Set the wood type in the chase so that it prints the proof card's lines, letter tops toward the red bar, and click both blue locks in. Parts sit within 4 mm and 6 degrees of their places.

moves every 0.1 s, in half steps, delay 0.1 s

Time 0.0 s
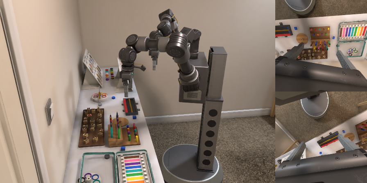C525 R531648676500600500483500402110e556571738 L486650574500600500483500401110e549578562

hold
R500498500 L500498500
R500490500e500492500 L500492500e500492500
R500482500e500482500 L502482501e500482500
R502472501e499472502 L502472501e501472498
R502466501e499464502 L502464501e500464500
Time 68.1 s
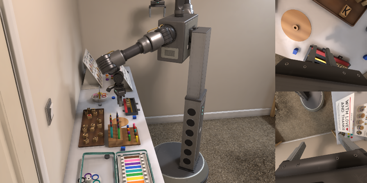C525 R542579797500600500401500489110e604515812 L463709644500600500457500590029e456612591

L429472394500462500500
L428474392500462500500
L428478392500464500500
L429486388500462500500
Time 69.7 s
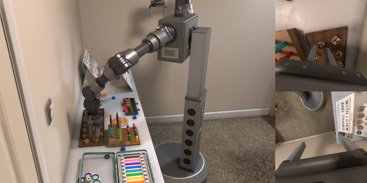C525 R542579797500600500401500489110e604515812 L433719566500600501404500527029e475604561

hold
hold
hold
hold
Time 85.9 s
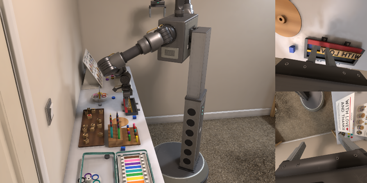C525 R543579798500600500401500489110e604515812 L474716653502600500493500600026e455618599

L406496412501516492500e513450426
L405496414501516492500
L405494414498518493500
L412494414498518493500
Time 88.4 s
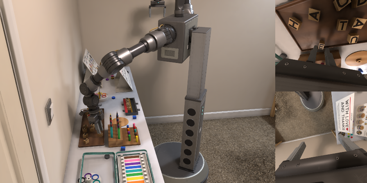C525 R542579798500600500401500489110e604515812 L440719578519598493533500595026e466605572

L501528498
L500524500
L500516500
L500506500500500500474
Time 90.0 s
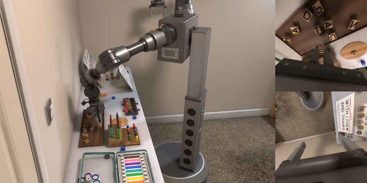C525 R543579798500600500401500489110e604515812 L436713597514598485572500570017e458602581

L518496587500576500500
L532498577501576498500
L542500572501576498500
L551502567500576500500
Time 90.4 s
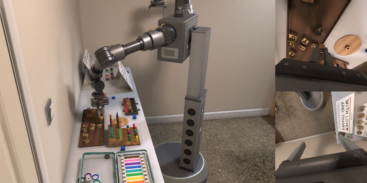C525 R543579798500600500401500489110e603515812 L440712615504598479598500521017e453602590

L558502565502576501500
L563502561501576498500e486510540
L568504560501576498500e483510547
L570504559500576500500e488524545
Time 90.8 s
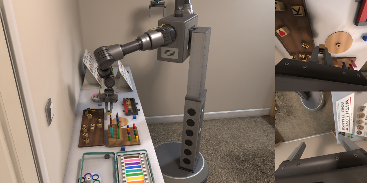C525 R542579798500600500401500489110e603515812 L453713628493598480594500466017e450604598

L573504558500576500500e498542542
L572504560500576500500
L572504560500576500500
L572504560500576500500
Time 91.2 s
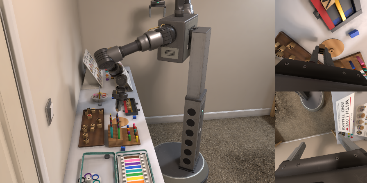C525 R543579797500600500401500489110e604515812 L468714640484598487562500421017e449612609

L569504556500572500500
L561508549500564500500
L541522534500542500500
L521534514500520500500
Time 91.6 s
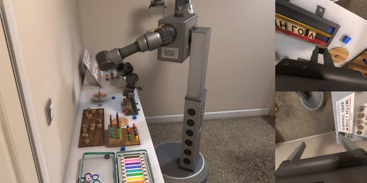C525 R543579798500600500401500489110e603515812 L481715652479598497517500401017e450620622

L508526503
L500512500
hold
hold
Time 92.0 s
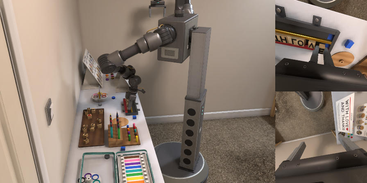C525 R542579797500600500401500489110e604515812 L483720652479598498512500401017e451623621

hold
hold
hold
hold
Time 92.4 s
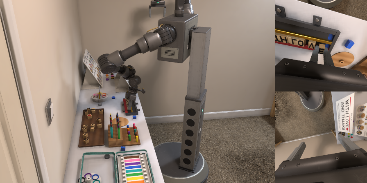C525 R543579798500600500401500489110e604515812 L483720652479598498512500401017e451623621

L500502500
L501506503
L501510503
L500512500
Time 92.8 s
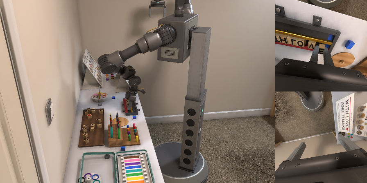C525 R543579798500600500401500489110e604515812 L483721653479598497512500401017e452623621

L500512500
L499510502
L500506506
L499504510
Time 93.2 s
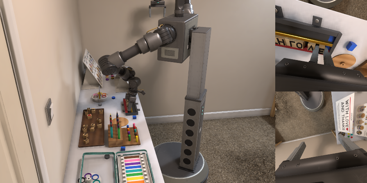C525 R543579797500600500401500489110e604515812 L483723653479598498512500401017e452625621

L500504511
L500504511
L499504510
hold
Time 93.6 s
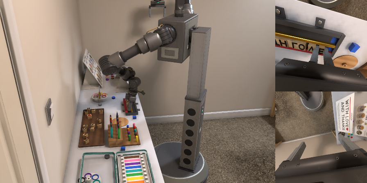C525 R542579798500600500401500489110e604515812 L482724655479598497512500401017e452625623

hold
hold
L499500502500502500510
L499500502500500500505
L500500500500500500500
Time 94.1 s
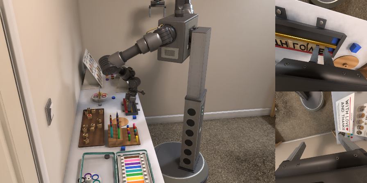C525 R543579798500600500401500489110e604515812 L482724656479598498512500401026e452625623

hold
hold
hold
L500494500
L501486498
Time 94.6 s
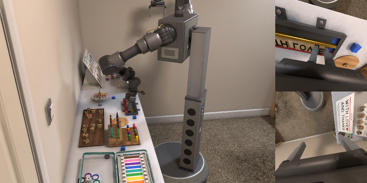C525 R543579798500600500401500489110e604515812 L482724656479598498512500401022e452625623

L501478498
L501476498
L502480484
L510490455
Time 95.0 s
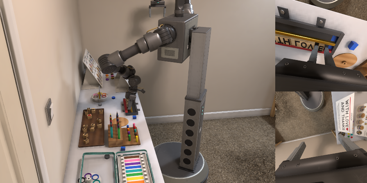C525 R543579798500600500401500489110e604515812 L482720655479598498512500401022e451623623

L510504448
L507516468
L501520490
L501516503
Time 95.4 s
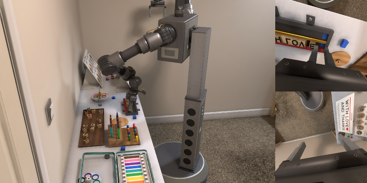C525 R543579797500600500401500489110e604515812 L484721647479598498512500401022e453624614

L499508510
L498504516
L498500516
L499500515
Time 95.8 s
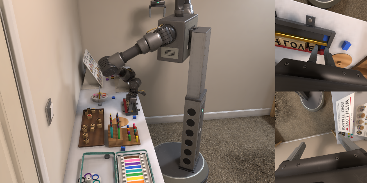C525 R543579798500600500401500489110e604515812 L484723650479598498512500401022e453625617

L498500512
hold
hold
hold
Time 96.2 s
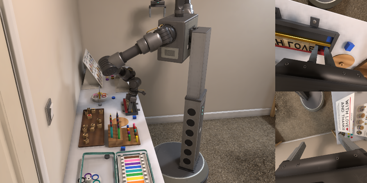C525 R542579798500600500401500489110e604515812 L484723652479598498512500401022e453625619

hold
L499496496
L500490494500498500500
L496474494500492500500e488480509
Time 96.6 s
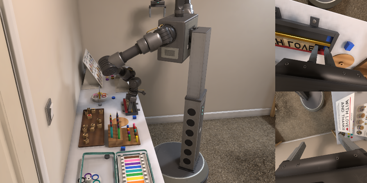C525 R543579798500600500401500489110e604515812 L483722651479598498512500401022e453624618

L487460495501480498500e481464510
L465466490502452494500
L447480483503422492511
L437490480503406491500
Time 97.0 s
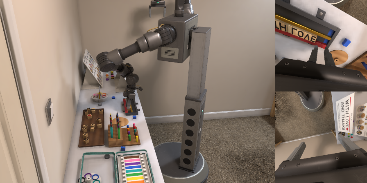C525 R543579798500600500401500489110e604515812 L477715649484598493544501410022e450616615

L433492480505400491500
L430492482506400494500
L431492484508400496500
L431494486510400497500
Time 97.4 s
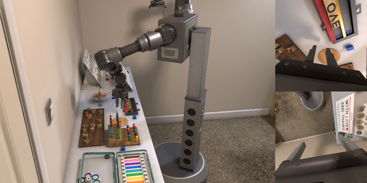C525 R542579797500600500401500489110e604515812 L463714645496599490593500462033e450610604

L431496486511400500500e510482455
L429496485510400501500
L427498485510400501500
L427502485509400503500
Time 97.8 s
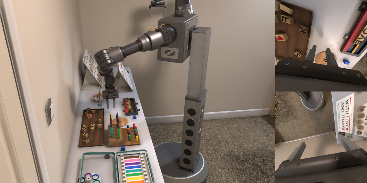C525 R543579798500600500401500489110e604515812 L448713642502600496594500534033e452608596

L427504485508400507500
L427504485507402509500
L426506482506400508500
L426506482505400510500
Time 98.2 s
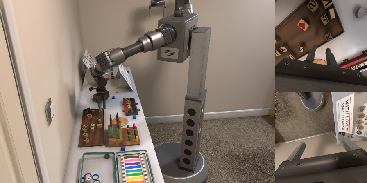C525 R543579798500600500401500489110e604515812 L432714639497600501548500588033e454610592

L425508484502400511500e498510512
L429506484500404511500
L435508486499412508500
L452516487499434508500
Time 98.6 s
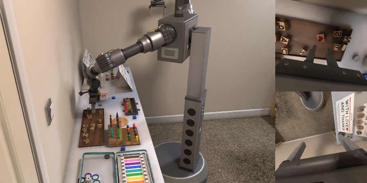C525 R542579798500600500401500489110e604515812 L417716636491600498480500598033e454613596

L469522491498456506500
L485516495499478504500
L494508498
hold
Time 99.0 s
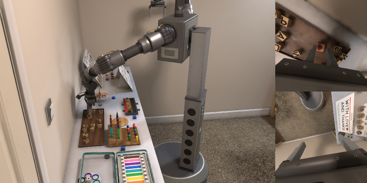C525 R542579798500600500401500489110e604515812 L413719634489599495460500592033e454616599

hold
hold
L501508498
L499518496500498500500
L501522498
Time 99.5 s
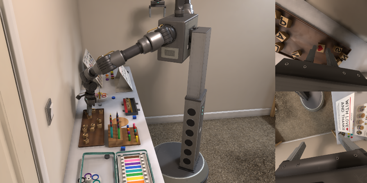C525 R543579798500600500401500489110e604515812 L413721634489599495460500592033e454617600

L500518500
L500512500
L500506500500500500467
hold
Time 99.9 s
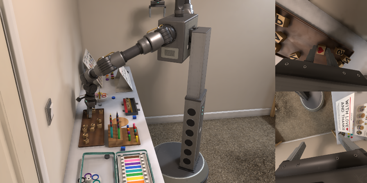C525 R542579798500600500401500489110e604515812 L413724634489599495459500591032e454618601

hold
hold
L501496498
L501474498
